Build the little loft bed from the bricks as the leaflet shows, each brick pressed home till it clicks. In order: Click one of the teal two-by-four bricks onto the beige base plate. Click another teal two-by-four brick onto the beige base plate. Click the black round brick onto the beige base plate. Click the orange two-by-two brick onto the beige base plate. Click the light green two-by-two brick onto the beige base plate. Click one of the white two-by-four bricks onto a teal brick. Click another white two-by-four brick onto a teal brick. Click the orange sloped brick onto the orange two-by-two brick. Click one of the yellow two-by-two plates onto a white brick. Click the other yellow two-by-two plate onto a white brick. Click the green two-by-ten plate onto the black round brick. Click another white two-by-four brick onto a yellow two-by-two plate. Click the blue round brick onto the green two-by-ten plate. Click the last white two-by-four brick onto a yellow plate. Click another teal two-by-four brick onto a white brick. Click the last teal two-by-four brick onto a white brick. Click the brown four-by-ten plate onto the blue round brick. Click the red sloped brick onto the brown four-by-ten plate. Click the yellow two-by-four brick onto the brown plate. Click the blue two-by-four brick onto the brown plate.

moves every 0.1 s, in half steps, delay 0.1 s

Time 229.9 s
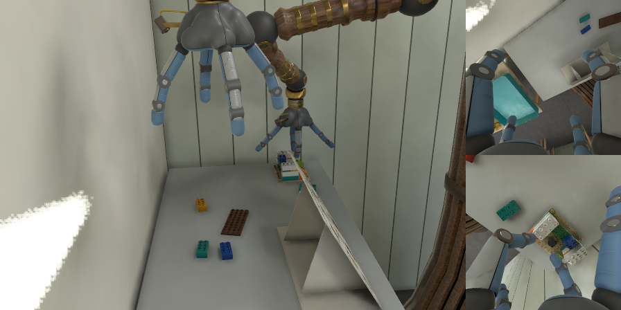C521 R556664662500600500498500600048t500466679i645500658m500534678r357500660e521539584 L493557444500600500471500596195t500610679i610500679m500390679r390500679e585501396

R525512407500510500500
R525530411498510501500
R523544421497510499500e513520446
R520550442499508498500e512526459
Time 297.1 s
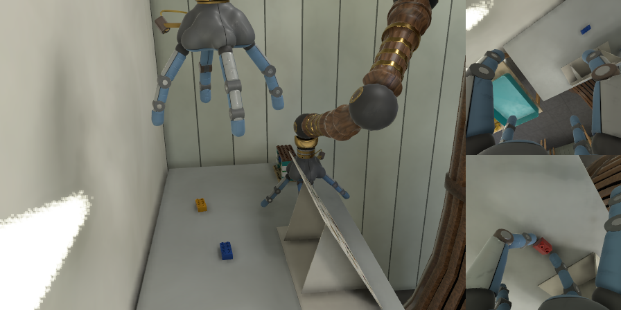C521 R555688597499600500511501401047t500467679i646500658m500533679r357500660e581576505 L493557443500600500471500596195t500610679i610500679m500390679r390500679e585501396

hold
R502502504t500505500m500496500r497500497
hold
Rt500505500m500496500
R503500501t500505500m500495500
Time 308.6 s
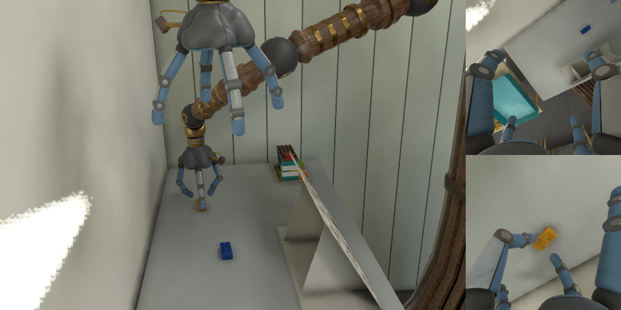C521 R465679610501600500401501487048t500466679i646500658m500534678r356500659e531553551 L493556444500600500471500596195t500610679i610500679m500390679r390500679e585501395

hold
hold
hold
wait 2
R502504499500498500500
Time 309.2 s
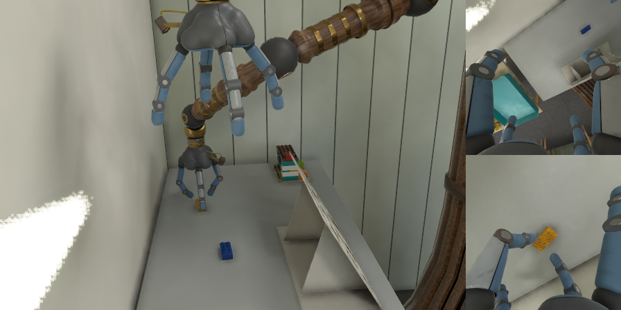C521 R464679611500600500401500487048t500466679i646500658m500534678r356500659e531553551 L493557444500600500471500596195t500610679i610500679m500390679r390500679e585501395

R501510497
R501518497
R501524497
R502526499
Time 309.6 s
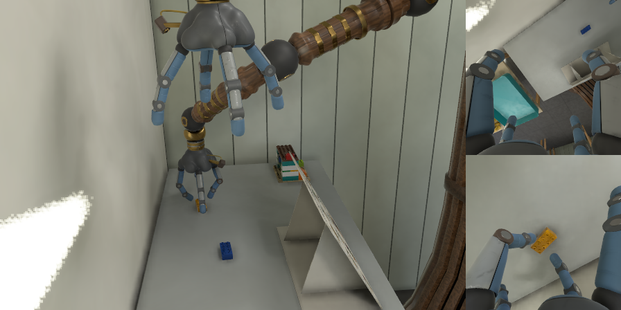C521 R464682610501600500401501486048t500466679i646500658m500534678r356500659e531555552 L493557443500600500471500596195t500610679i610500679m500390679r390500679e585501395

R503522501
R502516499
R503510501
hold
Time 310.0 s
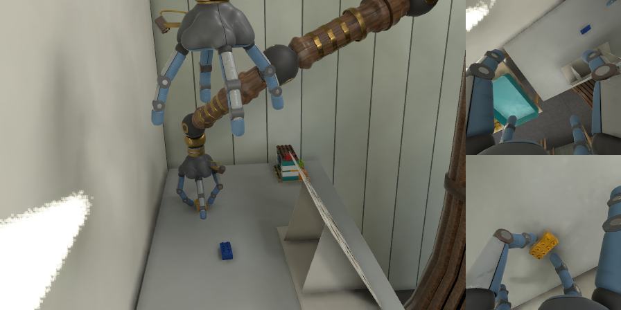C521 R464687610501600500401501486048t500466679i646500658m500534678r356500659e531559554 L493557444500600500471500596195t500610679i610500679m500390679r390500679e585501395

hold
R502498499
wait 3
R503498501t500505500m500496501r498500498
hold
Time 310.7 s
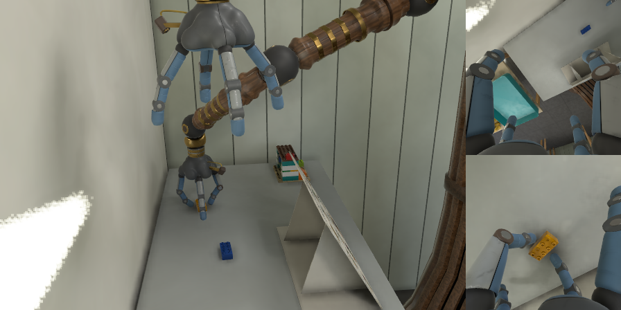C521 R464688610500600500401500486048t500466679i646500658m500534678r356500659e531559555 L493557444500600500471500596195t500610679i610500679m500390679r390500679e585501395

R503500501t500505500m500495500
Rt500505500m500494500
Rt500505500m500494500
Rt500505500m500494500
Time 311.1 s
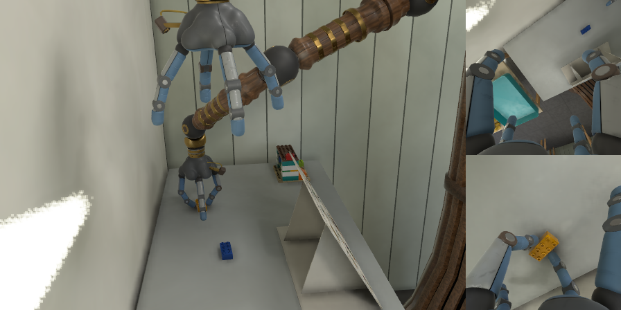C521 R464688610500600500401500486034t500474679i646500658m500527679r357500660e531559555 L493557444500600500471500596195t500610679i610500679m500390679r390500679e585501395

Rt500505500m500494500
Rt500501499m500497499
Rt500508495i497500502m500487493r499500499
R502496499t500516490i493500506m500476485r503500502
R503490501t500521488i492500506m500470481r507500505
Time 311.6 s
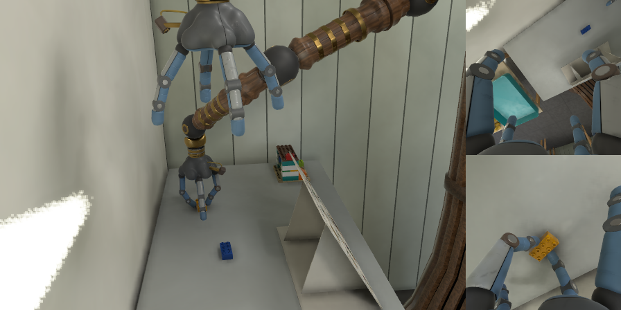C521 R464688610500600500401500486028t500476679i645500658m500523679r357500660e531559555 L493557444500600500471500596195t500610679i610500679m500390679r390500679e585501395

R503482501i492500506m500471482r507500506
R504470498i492500506r505500503
R504462498i492500505r502500501
R503468503500498500500i492500505r504500502
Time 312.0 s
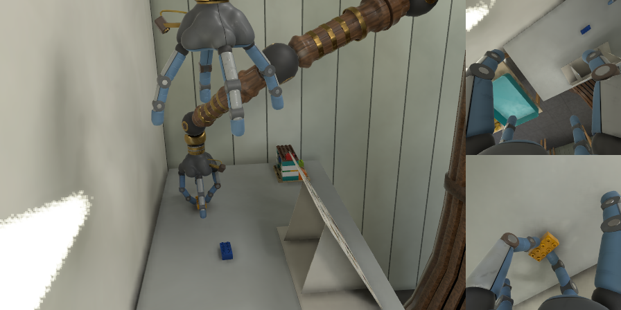C521 R464685610500600500401500486025t500477678i635500666m500522678r368500669e531557553 L493557444500600500471500596195t500610679i610500679m500390679r390500679e585501395

R509478509500496500500i492500505r507500504
R524474524500488500500i492500505r508500505
R541464541500480500500i491500505r508500504
R557460557500472500500i492500504
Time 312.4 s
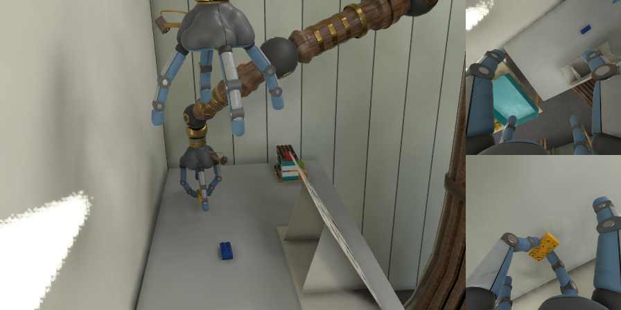C521 R466678612500600500402500481025t500477678i625500672m500522678r375500673e530552551 L493557443500600500471500596195t500610679i610500679m500390679r390500679e585501395

R571462569500468500500
R574464574502466499500i496500502r504500502
R574466574501464497500e495498513
R574466574499464498500e495500518
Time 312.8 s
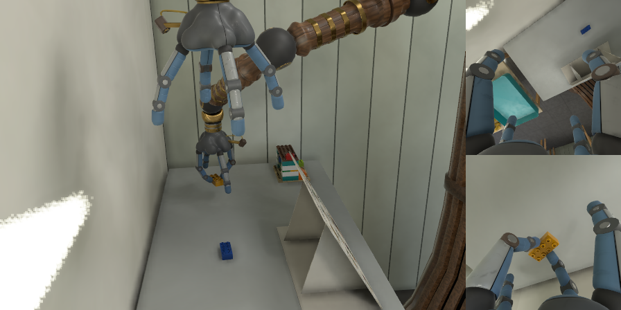C521 R480670627499600500409500459025t500477678i617500676m500522678r381500676e529547550 L493557444500600500471500596195t500610679i610500679m500390679r390500679e585501395

R574466576500464500500
R574468574500464500500
R574468574501464497500
R575468573501462497500
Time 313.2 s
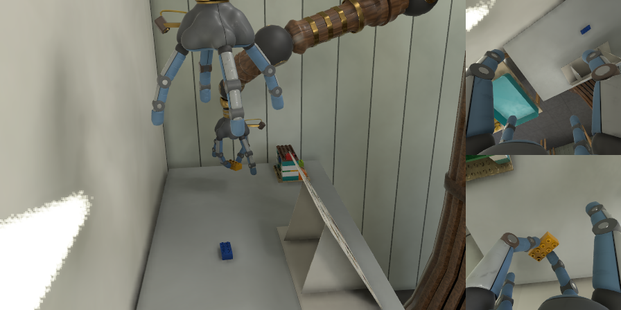C521 R496663643499600500424499435025t500477678i616500677m500522678r384500677e527546555 L493557444500600500471500596195t500610679i610500679m500390679r390500679e585501395

R575468573500462500500
R575472573500464500500
R575474573500464500500
R577478572500464500500e498528549
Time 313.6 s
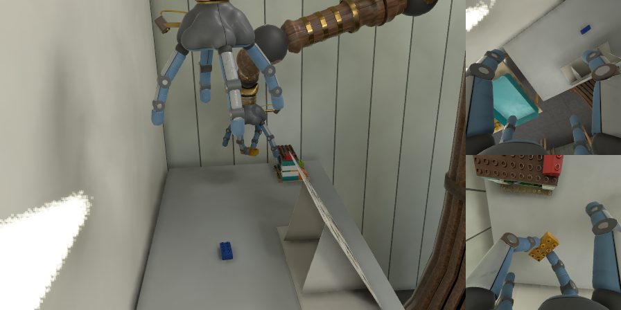C521 R512656659499600500445500416025t500477678i616500677m500522678r384500677e525547564 L493557444500600500471500596195t500610679i610500679m500390679r390500679e585501395

R577482572502462499500e500530553
R578488570502462499500e502530556
R579494572500464500500
R581502571500464500500
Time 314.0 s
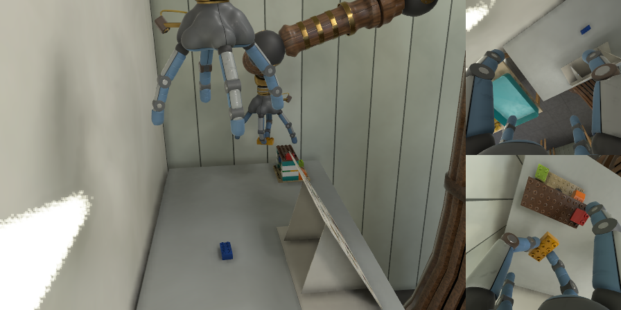C521 R529653676499600500472500404025t500477678i616500677m500522678r384500677e524552576 L493557444500600500471500596195t500610679i610500679m500390679r390500679e585501395

R577510568502466499500
R561514551502474499500
R541516532500482500500
R520512515500490500500
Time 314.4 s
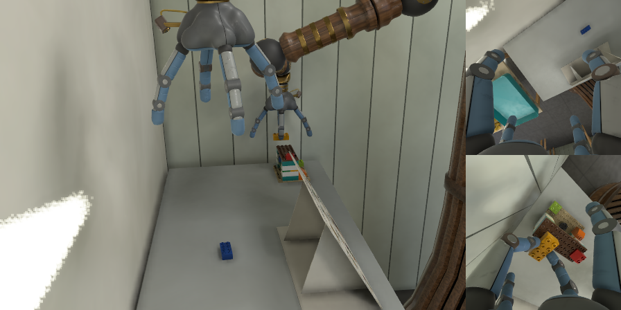C521 R544655690500600500496500400025t500477678i616500677m500522678r384500677e527560591 L493556444500600500471500596195t500610679i610500679m500390679r390500679e585501396

R509508505
R502510499
R502514499
R504516498
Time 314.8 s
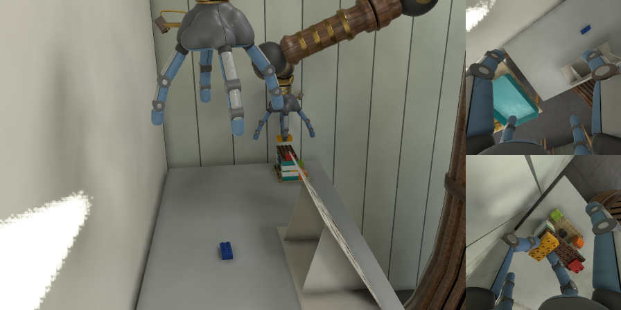C521 R547658692500600500501500400025t500477678i616500677m500522678r384500677e528562594 L493557444500600500471500596195t500610679i610500679m500390679r390500679e585501396

R504512498
R504508498
hold
hold
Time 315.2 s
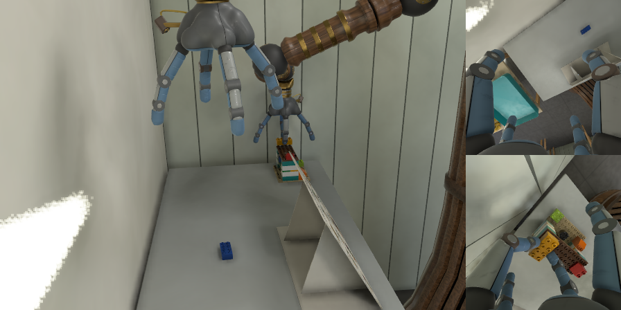C521 R547661692500600500500500400025t500477678i616500677m500522678r384500677e528564594 L493557444500600500471500596195t500610679i610500679m500390679r390500679e585501396

R502498499
hold
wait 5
R502500499
R504504498
